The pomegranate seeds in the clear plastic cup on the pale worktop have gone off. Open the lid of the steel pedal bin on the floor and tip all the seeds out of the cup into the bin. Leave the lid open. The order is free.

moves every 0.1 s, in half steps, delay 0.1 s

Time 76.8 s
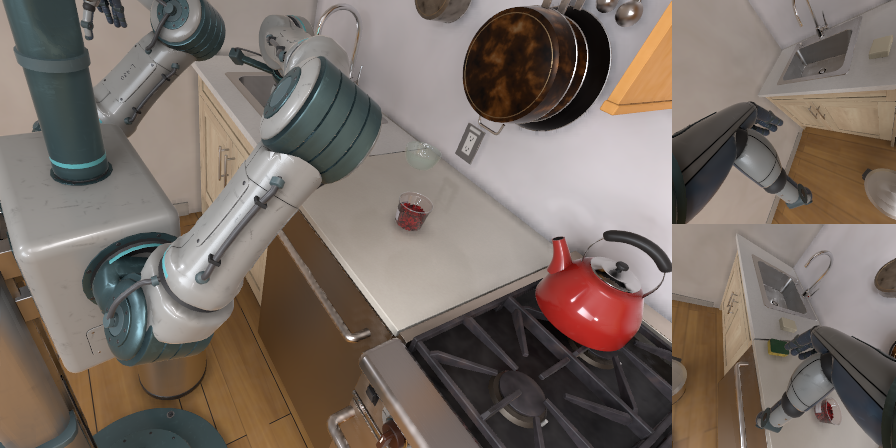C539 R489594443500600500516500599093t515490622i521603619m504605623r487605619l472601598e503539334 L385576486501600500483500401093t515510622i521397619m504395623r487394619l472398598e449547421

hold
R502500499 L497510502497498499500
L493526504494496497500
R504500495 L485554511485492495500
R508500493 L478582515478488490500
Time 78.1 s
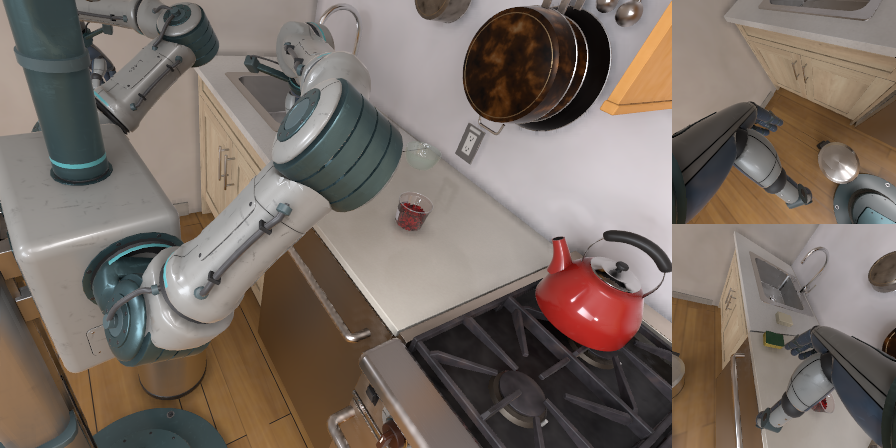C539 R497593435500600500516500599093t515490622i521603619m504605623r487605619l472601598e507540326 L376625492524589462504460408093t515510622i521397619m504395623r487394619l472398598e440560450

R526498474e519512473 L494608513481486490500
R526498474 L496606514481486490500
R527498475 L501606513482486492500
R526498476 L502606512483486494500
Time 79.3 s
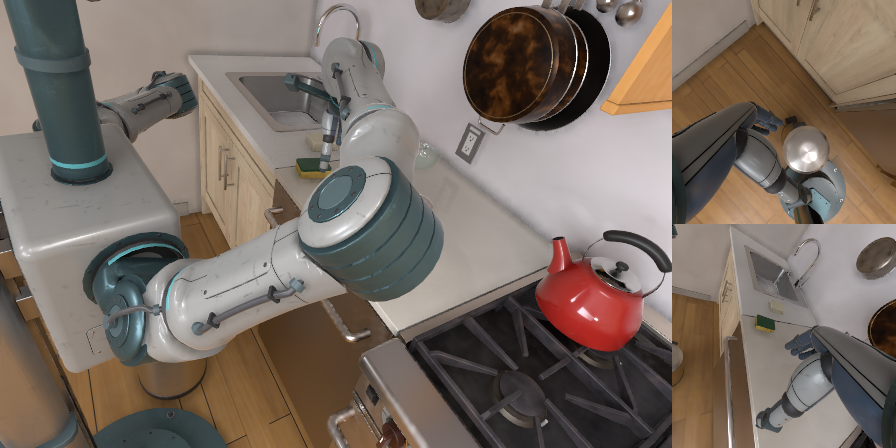C539 R514592418499600500516500599093t515490622i521603619m504605623r487605619l472601598e515547308 L382694498553562443515427434093t515510622i521397619m504395623r487394619l472398598e423602472

R527498475e510516478 L533602506494492497500
R526498476 L537602504495494496500
R524498477 L540600502495494496500
R520498479 L541598504496494498500
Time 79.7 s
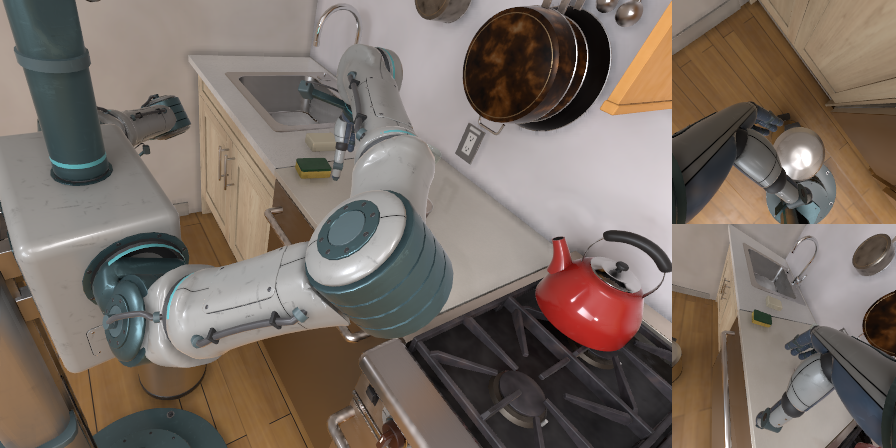C539 R520591413499600500516500599093t515490622i521603619m504605623r487605619l472601598e518551303 L389716499559557442515422439093t515510622i521397619m504395623r487394619l472398598e418616471

R517498481 L546596504498494497500
R514498485 L549594502
R514498488 L554592502501496497500
R513500490 L554588502
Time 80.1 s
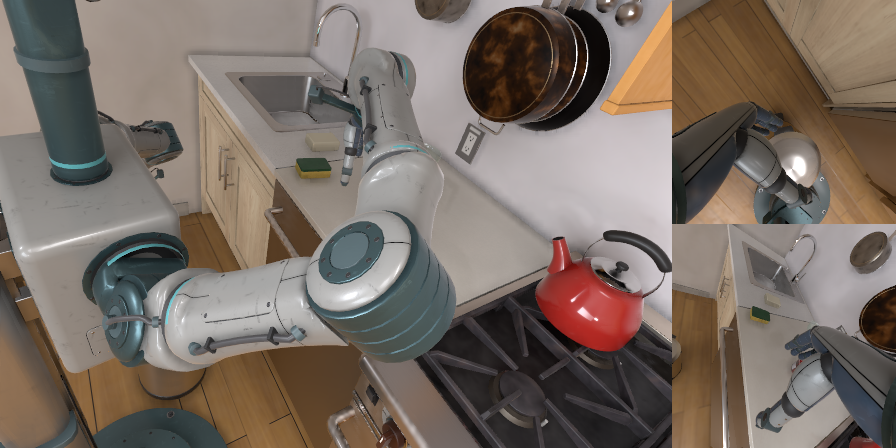C539 R524591409499600500516500599093t515490622i521603619m504605623r487605619l472601598e518553299 L400737501562553443514420441093t515510622i521397619m504395623r487394619l472398598e415632467

R508500493 L542568501502496499500
R504500495 L531544501
L516524500
L507510501
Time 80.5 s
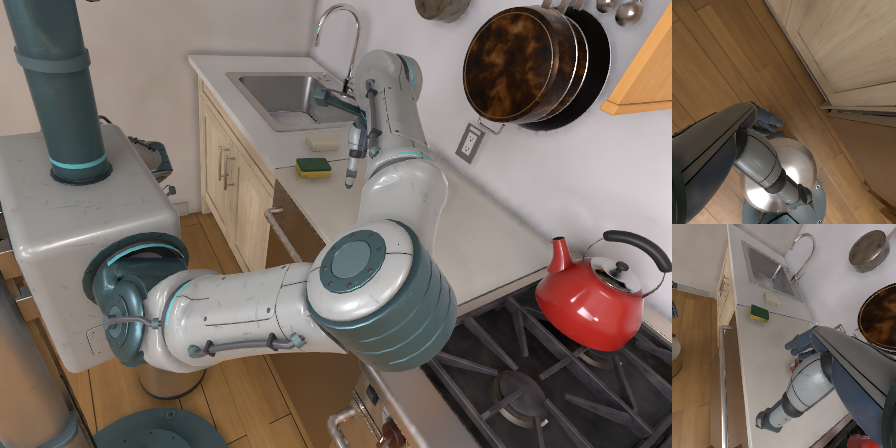C539 R525591407499600500516500599093t515490622i521603619m504605623r487605619l472601598e519554298 L408749501564553444515420442093t515510622i521397619m504395623r487394619l472398598e410643460

hold
L500500500
hold
R500504500 L500504500
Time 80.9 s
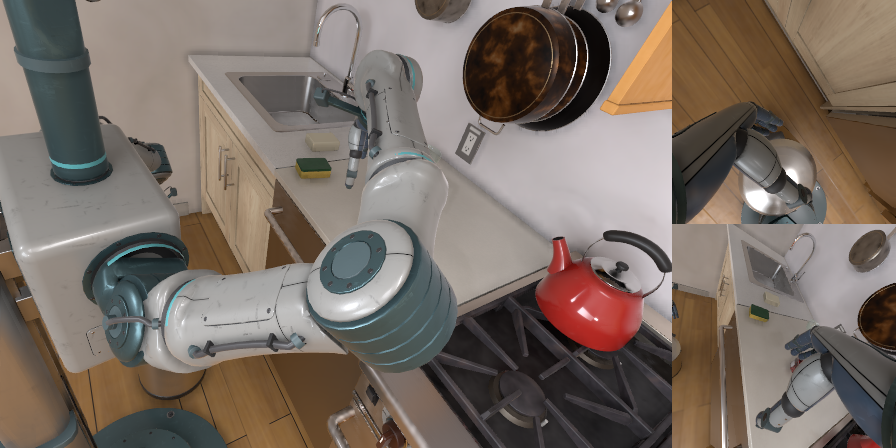C539 R525591407499600500516500599093t515490622i521603619m504605623r487605619l472601598e519554298 L408750501564553445515421441093t515510622i521397619m504395623r487394619l472398598e410644460

R500514500e503516501 L500514500e497512502
R500528500e503532501 L498528501e499526503
R500540500e500542500 L500540500e498540501
R501548502e502542499 L500550500e490550494
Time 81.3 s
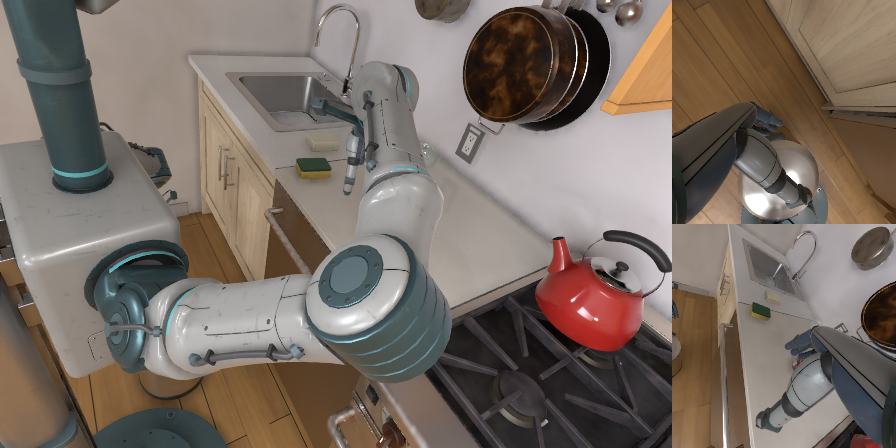C539 R525595407499600500516500599093t515490622i521603619m504605623r487605619l472601598e519558298 L408755501564553445515421441093t515510622i521397619m504395623r487394619l472398598e409647460

R500548500e502542499 L500550500e490550494
R500546500e500542500 L500546500e494546497
R500542500e500540500 L500542500e497542499
R500538500e500540500 L500538500e503538501
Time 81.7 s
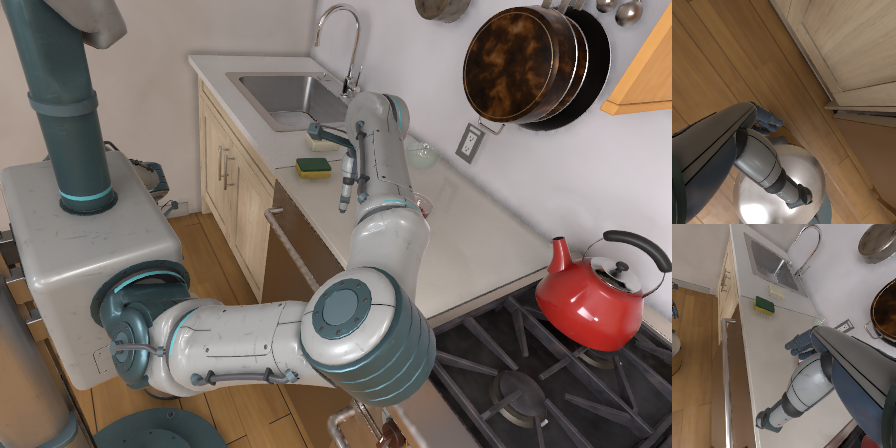C539 R525606407499600500516500599093t515490622i521603619m504605623r487605619l472601598e519567298 L408765501564553445515421441093t515510622i521397619m504395623r487394619l472398598e407657459

R500536500e500538500 L501536502e504536502
R500536500e500538500 L500536500e503538501
R500536500e500538500 L500538500e500538500
R500538500e500538500 L500538500e500538500
